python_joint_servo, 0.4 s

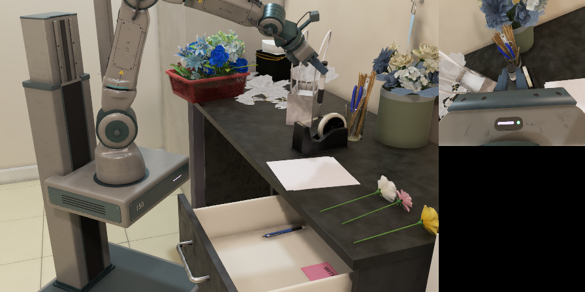R joints -39 9 -10 101 36 27 -28, 553 345 409, 51 56 -65, 58 -78 -22, 16. Torso joints 303. Camera 892 -987 711, -42 83 -38, 89 45 -1
arm.servo_j([-0.677, 0.159, -0.174, 1.761, 0.635, 0.466, -0.487])
arm.gripper.move(0.016)
torso.move(0.303)

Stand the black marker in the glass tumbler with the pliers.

arm.servo_j([-0.832, 0.315, -0.236, 1.559, 0.327, 0.404, -0.253])
arm.gripper.move(0.010)
